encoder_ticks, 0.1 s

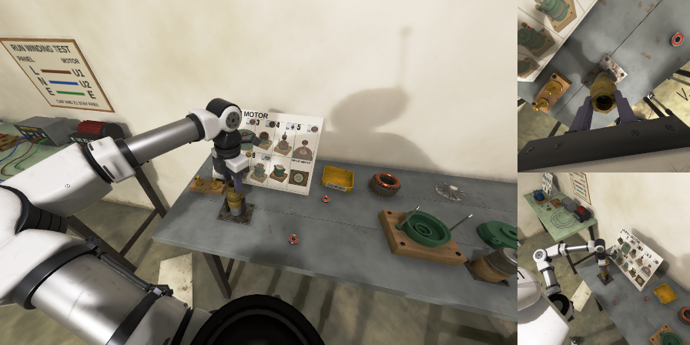R joints -73 110 77 117 67 92 0, 641 74 143, 0 0 -100, -72 -69 0, 38. Torso joints 531. Base. Camera 255 -1 530, 75 -1 -66, -1 -100 0
1215,3295,2922,3380,2806,3099,2044,38,531,0,0,2048

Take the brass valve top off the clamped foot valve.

1210,3304,2915,3383,2802,3100,1697,0,530,0,0,2048
